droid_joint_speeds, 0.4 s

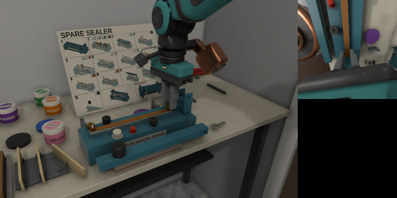R joints -12 -4 123 0 61 79, 562 107 85, 0 0 -100, 92 39 0, 17. Camera 33 313 379, 86 -24 -45, -27 -96 0

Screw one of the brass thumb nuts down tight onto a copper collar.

[0.00, 0.00, 0.00, -0.01, 0.00, 0.46, 1.00]
